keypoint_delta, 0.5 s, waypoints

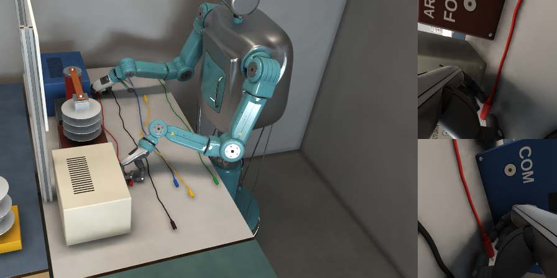R -360 1158 1763, -24 85 47, -90 -1 -44, 12, tips 17 28 106, 18 65 107, 6 43 74. L -136 1158 1198, 15 85 -51, 95 1 30, 11, tips 18 -28 106, 17 -65 108, 6 -43 74. Base. Camera 1158, 8 61 79, 99 -13 0

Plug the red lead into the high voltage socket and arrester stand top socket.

R498500499492500497506500503t500505500i500493500m500500500 L498500499491500497509500503t500495500i501509500m500500500 B500500500
